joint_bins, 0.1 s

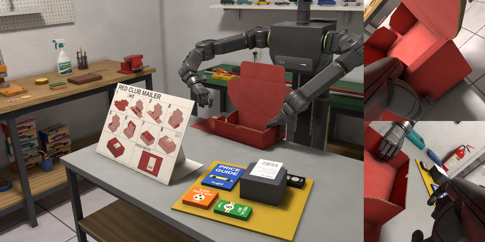R joints 78 45 -86 73 127 -48 -62, 608 -159 121, 10 25 -96, 34 90 27, 28, tips 13 12 90, 13 68 91, 5 37 62, -8 34 56, -18 32 50. L joints 99 33 -134 82 -31 38 98, 521 139 24, 0 6 -100, 3 100 6, 3, tips 13 -37 101, 14 -52 104, 4 -53 103, -11 -53 102, -24 -53 92. Torso joints 736. Base. Camera 1793 797 645, -68 -64 -36, -67 74 -4

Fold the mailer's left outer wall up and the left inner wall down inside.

122 139 131 138 132 126 119 78 128 125 129 128 129 128 128 128 128 127 128 129 128 128 128 128 128 128 128 128 128 128 0 128 128 128 128 128 128 128 128 128 128 128 128 128 128 128 128 128 128 128
